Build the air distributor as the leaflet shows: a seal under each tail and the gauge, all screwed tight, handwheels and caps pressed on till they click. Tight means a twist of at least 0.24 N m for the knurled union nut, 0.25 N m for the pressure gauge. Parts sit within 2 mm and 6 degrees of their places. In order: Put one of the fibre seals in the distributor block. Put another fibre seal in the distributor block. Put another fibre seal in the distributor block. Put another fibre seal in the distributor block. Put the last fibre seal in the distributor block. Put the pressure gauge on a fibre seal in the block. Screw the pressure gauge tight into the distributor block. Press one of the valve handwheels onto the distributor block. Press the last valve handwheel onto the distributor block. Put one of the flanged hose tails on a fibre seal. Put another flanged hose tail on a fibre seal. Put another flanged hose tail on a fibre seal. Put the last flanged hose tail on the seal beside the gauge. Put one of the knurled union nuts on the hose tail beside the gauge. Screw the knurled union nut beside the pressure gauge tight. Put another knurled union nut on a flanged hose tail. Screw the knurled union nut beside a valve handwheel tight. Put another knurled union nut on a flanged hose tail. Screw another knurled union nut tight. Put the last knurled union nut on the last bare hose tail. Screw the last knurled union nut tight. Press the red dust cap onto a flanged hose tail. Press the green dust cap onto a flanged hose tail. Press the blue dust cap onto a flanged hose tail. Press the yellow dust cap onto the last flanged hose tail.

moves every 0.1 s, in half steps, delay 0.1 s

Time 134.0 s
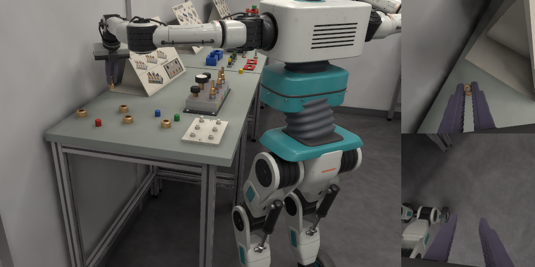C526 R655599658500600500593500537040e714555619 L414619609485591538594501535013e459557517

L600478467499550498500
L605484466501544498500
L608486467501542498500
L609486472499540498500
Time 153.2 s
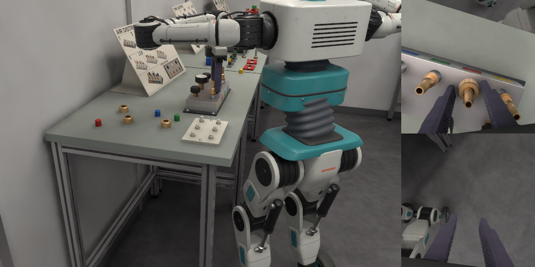C526 R655599658500600500593500537040e714555619 L517622599501600499537499407047e459562551

L500500500499396502500e499494502
L500500500500398500500
L502500501500398500500
L500500500500396500500
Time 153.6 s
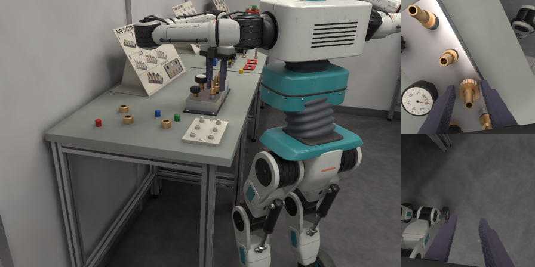C526 R655599658500600500593500537040e714555619 L517622599501600500588500452047e459561551

L500500500500396500500
L500500500500398500500
L500500500500398500500
L500500500500396500500e501496502
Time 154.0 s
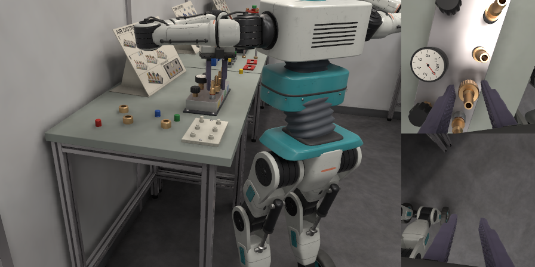C526 R655599658500600500593500537040e714555619 L517622599500600500593500538047e459562551

L500500500500396500500
L500500500501398498500
L500500500501398498500
L500500500500424500500
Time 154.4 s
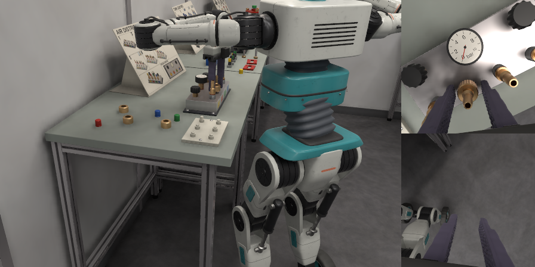C526 R655599658500600500593500537040e714555619 L517622599500600501548499588047e459562551

L500500500500466500500
hold
L500500500500500500475
hold
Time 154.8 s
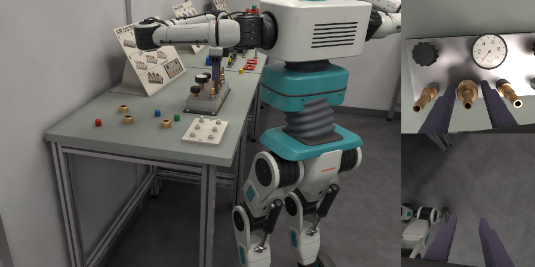C526 R655599658500600500593500537040e714555619 L517622599500600501515499599047e459563550

hold
hold
hold
hold
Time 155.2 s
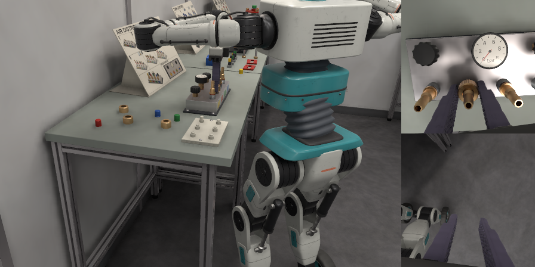C526 R655599658500600500593500537040e714555619 L517622598500600500515500599035e459563551

hold
L501500502502528501500
L501500502500570500500e499492502
L501500502500596500500
L501500502501602498500
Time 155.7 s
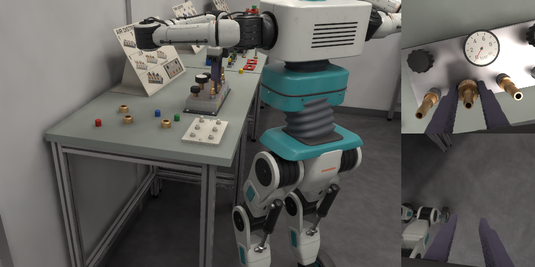C526 R655598658500600500593500537040e714555619 L517622598500600500539500592035e459562551

L499500502501604498500
L499500502500602500500
L500500500500602500500
L500500500501602498500
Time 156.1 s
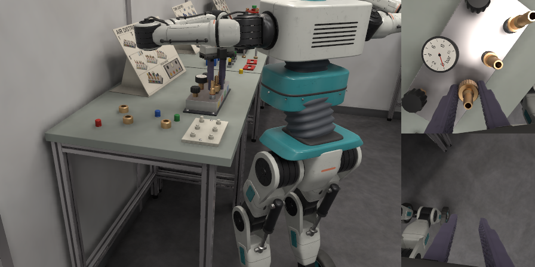C526 R655599658500600500593500537040e715555619 L517622599500600500592500538035e459562551

L500500500500604500500e498492499
L498500499500604500500
L498500499501602498500
L498500501500602500500
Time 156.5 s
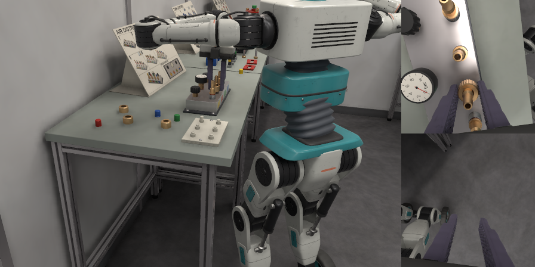C526 R655599658500600500593500537040e715555619 L517622599500600500592500462035e459561551

L498500501500602500500
L496500501500602500500
L496500501500604500500
L496500501500604500500e500492500
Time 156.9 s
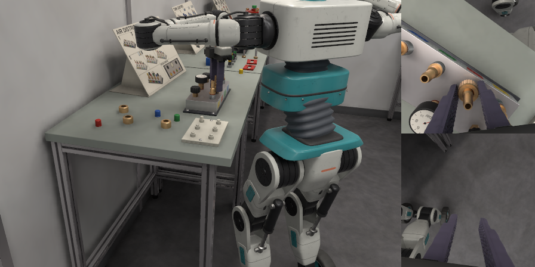C526 R655599658500600500593500537040e714555619 L517623598500600500530499404035e459562551

L495500503500602500500
L495500503500602500500
L495500503500602500500
L495500503501602502500
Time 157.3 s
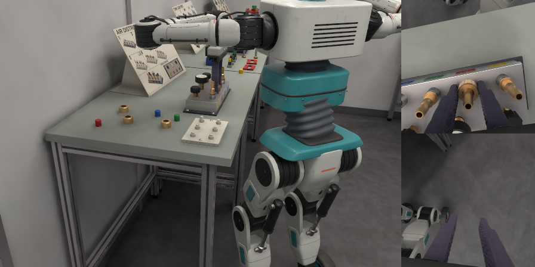C526 R655599658500600500593500537040e714555619 L517623598501600499462499407035e459561551

L495500505502602501500
L496500505502602501500e499494498
L496500505502602501500
L496500505502604501500
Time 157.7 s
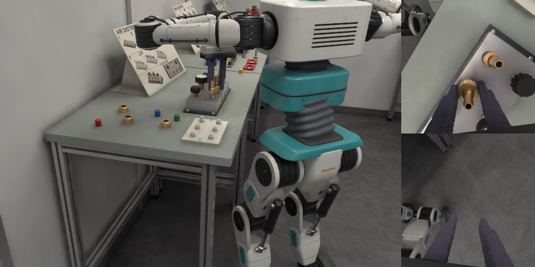C526 R655598658500600500593500537040e714555619 L517623598500600499408500461035e459561551

L496500505502604501500
L498500506502602501500
L498500506502574501500
L498500506502534501500
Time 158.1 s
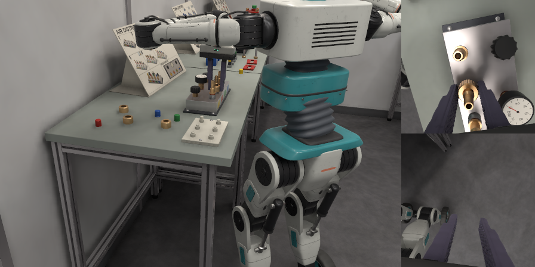C526 R655599658500600500593500537040e715555619 L517623598499600500407499537035e459561551

hold
hold
L500500500500500500500
hold
hold
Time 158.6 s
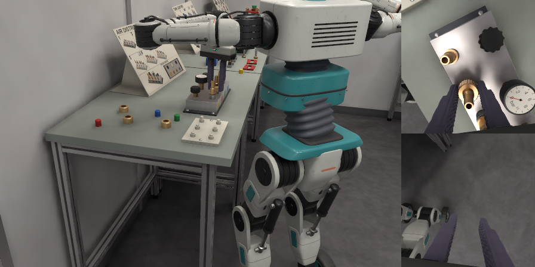C526 R655599658500600500593500537040e715555619 L517623598499600500414500551035e459561551

hold
L499500502500500500515
L499500502500500500512
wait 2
L500500500500494500500
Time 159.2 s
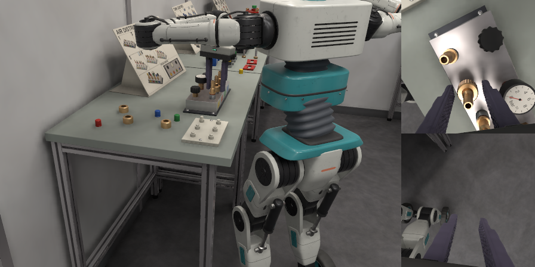C526 R655599658500600500593500537040e715555619 L517623598499600500414499551050e459561551

L500500500500460500500
L499500502502420501500
L501500502502402501500
L499500502500400500500
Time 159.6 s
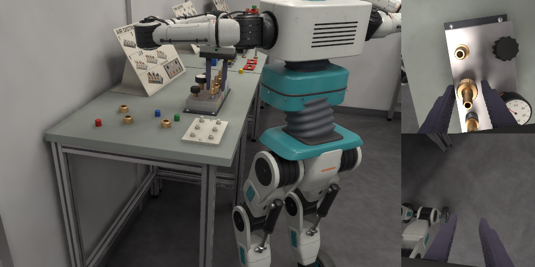C526 R655599658500600500593500537040e715555619 L517623599499600500401499513047e459562551

L500500500500398500500
L501500498500398500500e501496502
L500500500500400500500
L500500500500400500500
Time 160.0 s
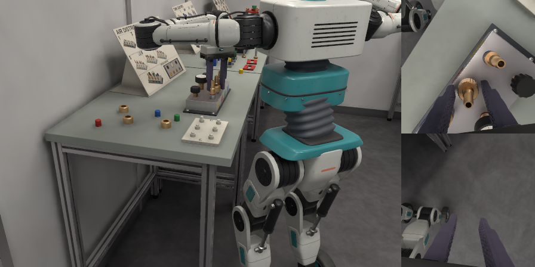C526 R655599658500600500593500537040e715555619 L517623599499600500420499441047e459562552

L500500500500398500500
L500500500500398500500
L500500500500398500500
L500500500500398500500e499496498
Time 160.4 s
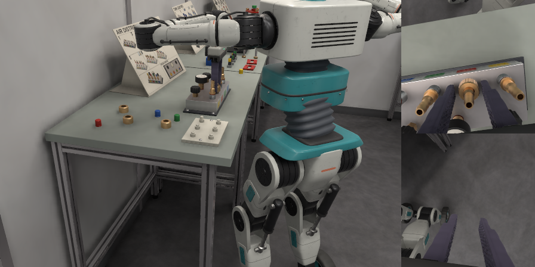C526 R655599658500600500593500537040e714555619 L517623599500600499484499401047e459563552

L500500500500400500500
L500500500500400500500
L500500500500398500500
L500500500500398500500
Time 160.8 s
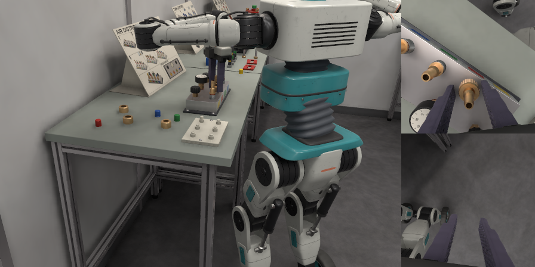C526 R655599658500600500593500537040e714555619 L517623599500600500557500418047e459563551

L500500500500400500500
L500500500500400500500e500494500
L500500500500398500500
L500500500500398500500
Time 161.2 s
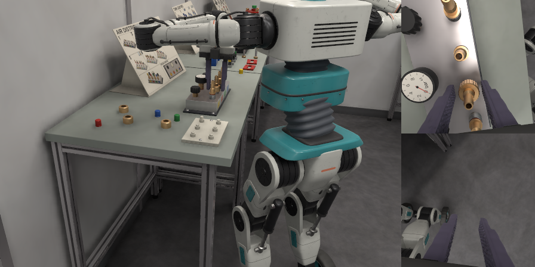C526 R655599658500600500593500537040e714555619 L517623599500600500598500481047e459563551

L500500500500400500500
L500500500500400500500
L500500500500398500500
L500500500501398498500
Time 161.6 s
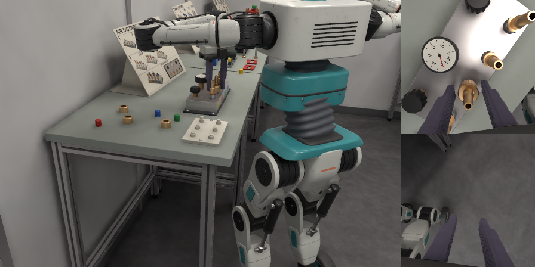C526 R655599658500600500593500537040e714555619 L517623599500600500583500555047e459563551

L500500500501400498500e499496496
L500500500500404500500
L500500500500438500500
L500502500500478500500
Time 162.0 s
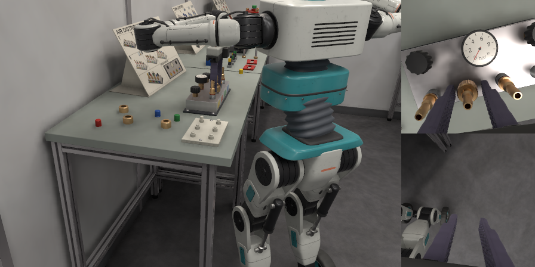C526 R655599658500600500593500537040e715554619 L517623599500600501527499596047e459563551

L500500500500496500500
L500500500500500500475
L500500500
hold
hold
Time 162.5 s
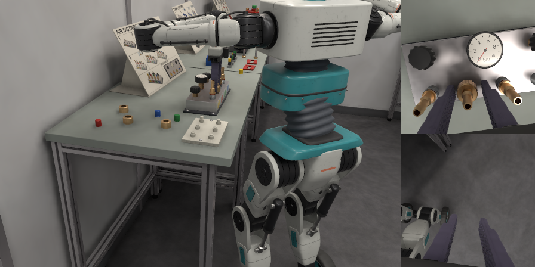C526 R655599658500600500593500537040e715554619 L517623599500600501522499598047e459563551

hold
hold
L501500502500504500500
L501500502500538500500
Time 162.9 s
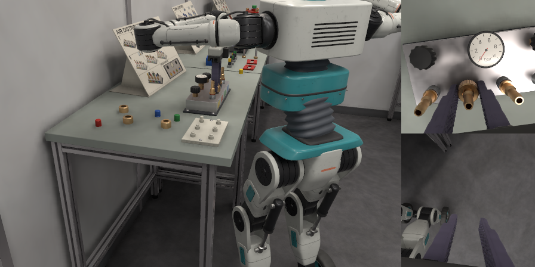C526 R655599658500600500593500537040e715554619 L517623598500600500522500597036e459563551

L501500502500578500500
L501500502500598500500
L501500502501602498500
L502500501500602500500
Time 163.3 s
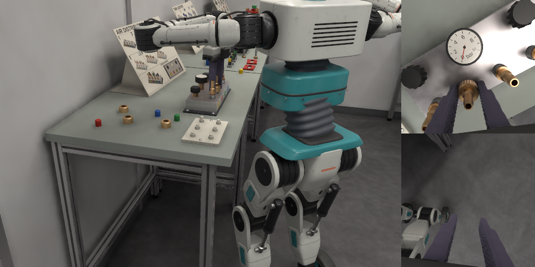C526 R655599658500600500593500537040e715554619 L517623599500600500565500576036e459564551

L500500500500602500500e498490499
L500500500500602500500
L500500500500602500500
L498500499500602500500
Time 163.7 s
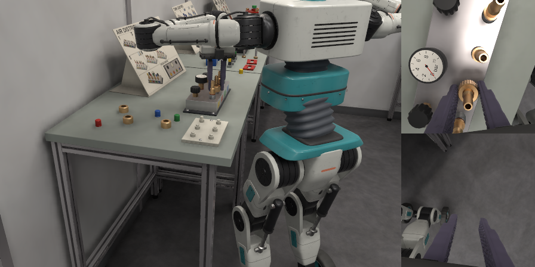C526 R655599658500600500593500537040e715555619 L517623599500600500600500508036e459563551

L498500499500600500500
L498500499500600500500
L498500499500602500500
L496500501500602500500
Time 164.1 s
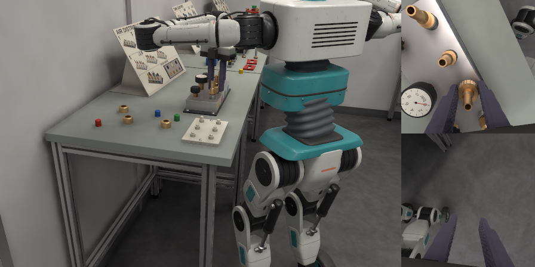C526 R655599658500600500593500537040e715555619 L517623599500600500577500436036e459563551

L496500501500600500500e499492498
L496500501500600500500
L496500501500602500500
L495500503500602500500
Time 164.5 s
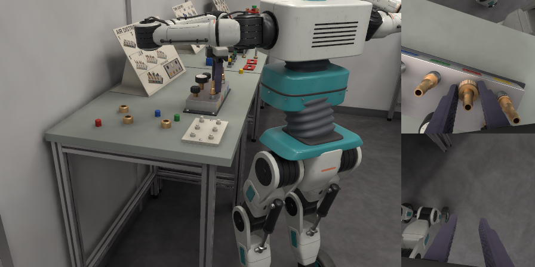C526 R655599658500600500593500537040e715554619 L517623598500600500511500401036e459562551

L495500503500600500500
L495500503499600502500
L495500505499600502500
L495500505500600500500e501490502
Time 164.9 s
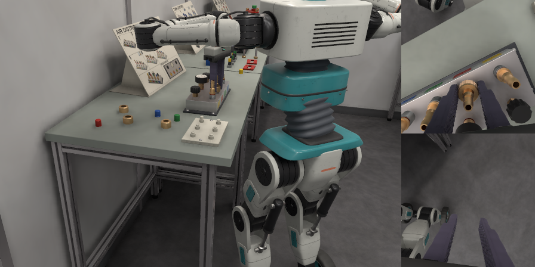C526 R655599658500600500593500537040e715555619 L517623598500600499438500421036e459563551

L496500505500602500500
L496500505502602501500
L496500505502600501500
L498500506502600501500
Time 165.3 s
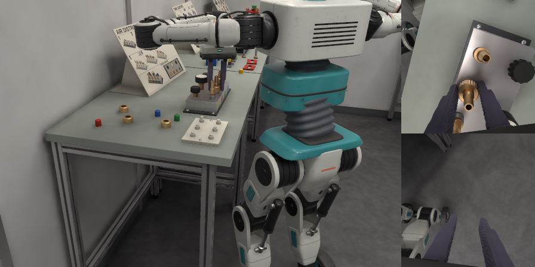C526 R655599658500600500593500537040e714555619 L517623598500600499401500487036e459562551

L498500506502596501500
L498500506502564499500
hold
hold
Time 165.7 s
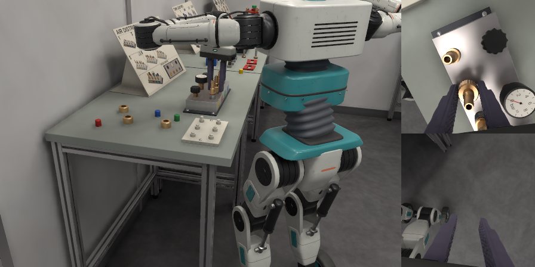C526 R655599658500600500593500537040e714555619 L517623598499600500413500549036e459562551

hold
L500500500500500500500
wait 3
L499500502500500500514
L500500500500500500511
hold
hold
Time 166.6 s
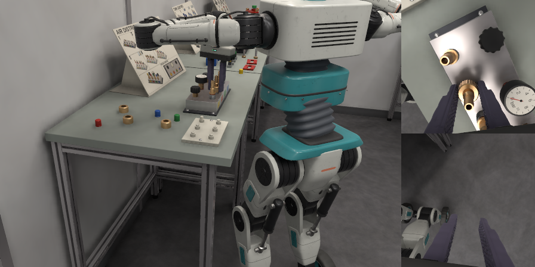C526 R655599658500600500593500537040e715555619 L517623598499600500414500551036e459562551

hold
hold
L499500502500486500500
L499500504502448501500
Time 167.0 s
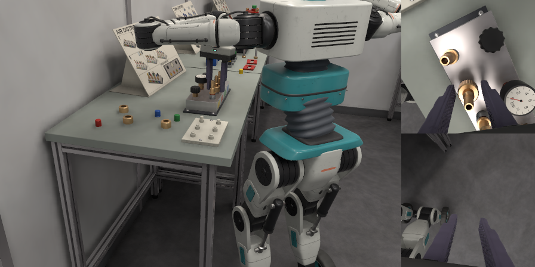C526 R655599658500600500593500537040e715554619 L517623598499600500413500550047e459562551

L501500504502414501500
L501500502500400500500
L500500500500398500500
L500500500500398500500
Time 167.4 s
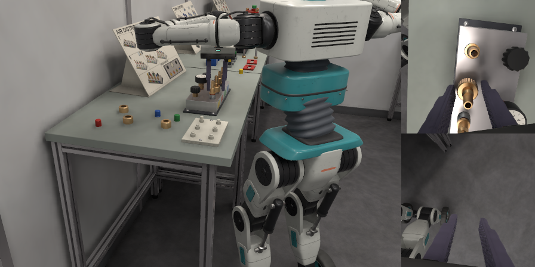C526 R655599658500600500593500537040e715554619 L517623599499600500401499488047e459563552

L500500500500398500500e501496502
L500500500500398500500
L498500499500398500500
L498500499500398500500
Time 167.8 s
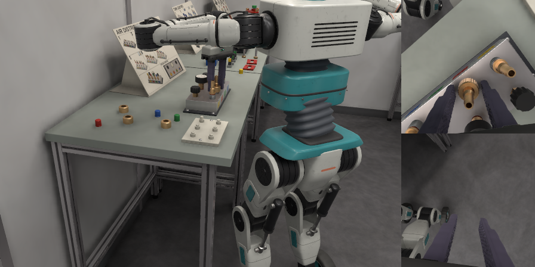C526 R655599658500600500593500537040e715554619 L517623599500600500445500416047e459563551

L500500500500398500500
L500500500500398500500
L500500500500398500500e500496500
L500500500500398500500
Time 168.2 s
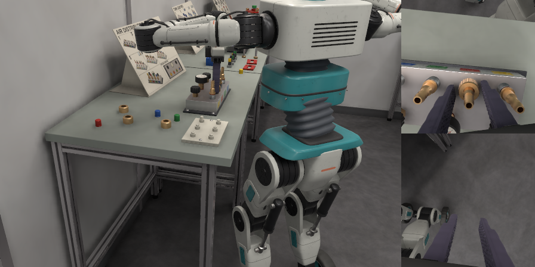C526 R655599658500600500593500537040e715554619 L517623599500600500510500401047e459564551

L500500500500398500500
L500500500500398500500
L500500500498398499500
L502500501498398499500
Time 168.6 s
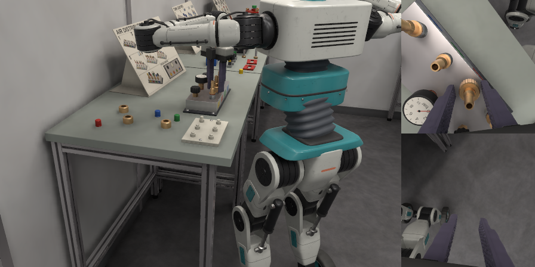C526 R655599658500600500593500537040e714555619 L517623599500600500577500436047e459564551

L502500501500398500500e500498500
L500500500500398500500
L498500499500398500500
L500500500500398500500
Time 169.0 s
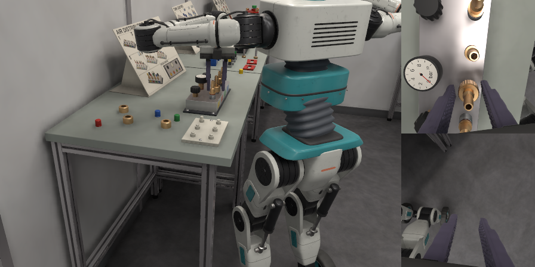C526 R655599658500600500593500537040e715554619 L517623599501600500600499509047e459564551

L500500500500398500500
L500500500500398500500e501496502
L500500500500398500500
L500500500500400500500
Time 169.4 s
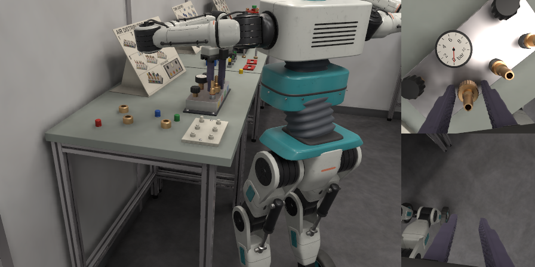C526 R655599658500600500593500537040e715555619 L517623599500600501557499582047e459564551

L500500500500400500500
L500500500500398500500
L500500500500410500500
L500500500500450500500
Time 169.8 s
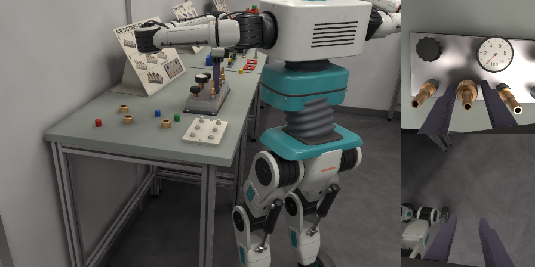C526 R655599658500600500593500537040e715555619 L517623599500600500494500600047e459565551

L500500500500484500500
hold
L500500500500500500476
hold
hold
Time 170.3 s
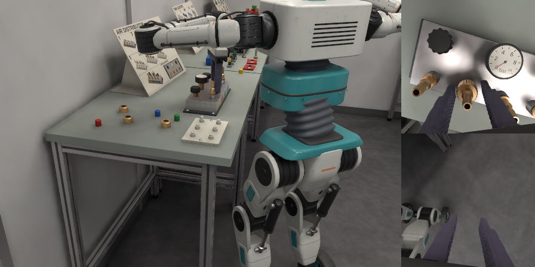C526 R655599658500600500593500537040e715555619 L517623599500600500480500598047e459565551

hold
hold
hold
L499500504502514501500
L499500504502554499500e499490496
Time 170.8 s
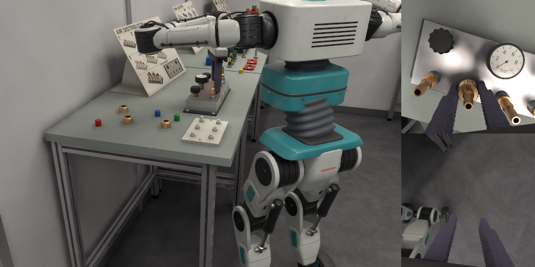C526 R655599658500600500593500537040e715555619 L517623598500600500480500598035e459565551

L501500504502590499500
L501500504502606501500
L499500502502608501500
L499500502501608498500
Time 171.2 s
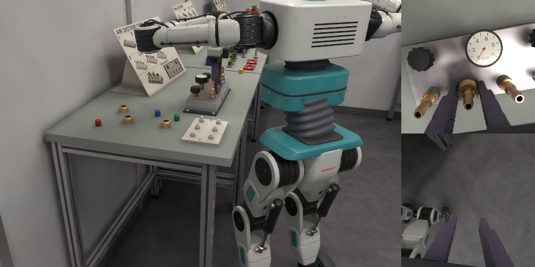C526 R655599658500600500593500537040e715554619 L517623598500600500536500593035e459564551

L499500502501608498500
L499500502501606498500
L499500502500606500500e496490499
L499500502501608498500
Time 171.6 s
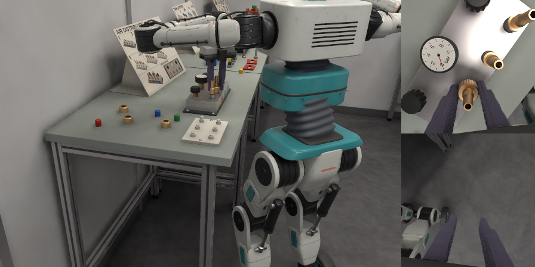C526 R655599658500600500593500537040e715554619 L517623598500600500593500537035e459565551

L499500502501608498500
L498500501501606498500
L498500501500606500500
L498500501500606500500
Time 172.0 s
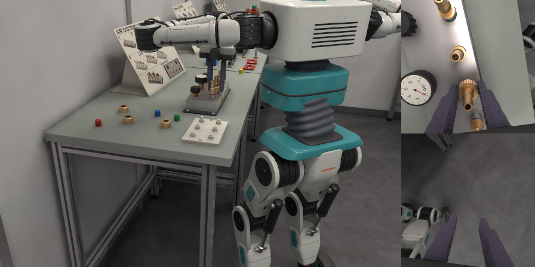C526 R655599658500600500593500537040e715555619 L517623598500600499591499458035e459564551

L498500501500606500500
L498500501500606500500
L498500501500606500500e498490499
L497500503500606500500
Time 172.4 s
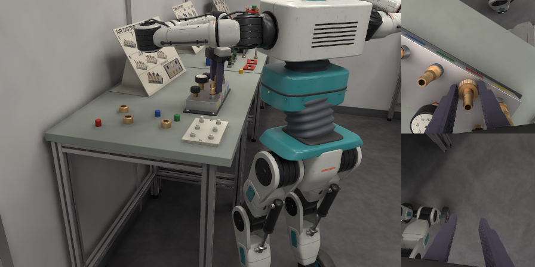C526 R655599658500600500593500537040e715555619 L517623598500600499532499405035e459564552

L497500503500606500500
L497500503500608500500
L497500503500600500500
L497500503500574500500
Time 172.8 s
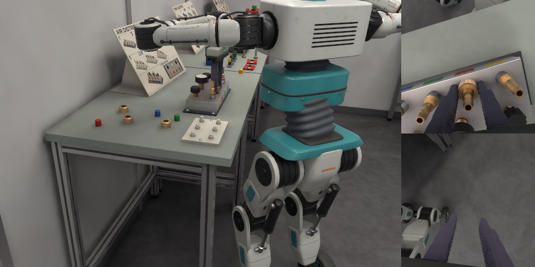C526 R655599658500600500593500537040e714555619 L517623598500600499453499412035e459563552

L497498503500552500500
L497498503500546500500
L497498503502546501500
L499498502502544501500
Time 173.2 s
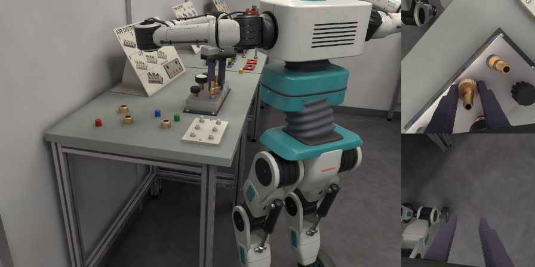C526 R655599658500600500593500537040e714555619 L517623598500600499419499442036e459563552

L500500500500544500500
L501500498498544499500
L501500498498540501500
L498500499499522502500
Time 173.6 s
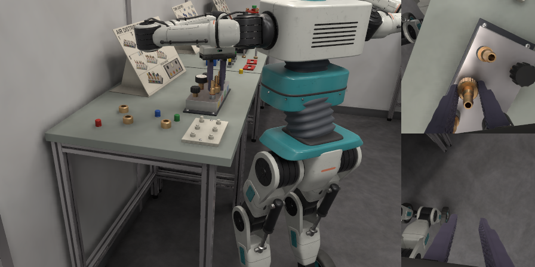C526 R655599658500600500593500537040e714555619 L517623599500600500404500471035e459563551

hold
hold
L498500499500504500514
L498500499500502500512
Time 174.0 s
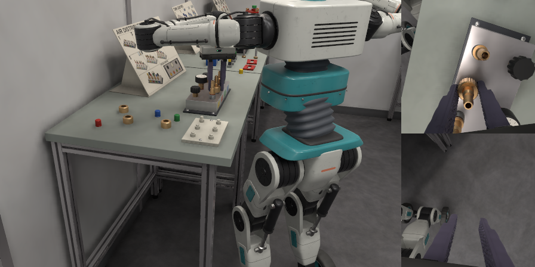C526 R655599658500600500593500537040e715555619 L517623599500600500402500480035e459563551

hold
hold
L500494500
L502480501
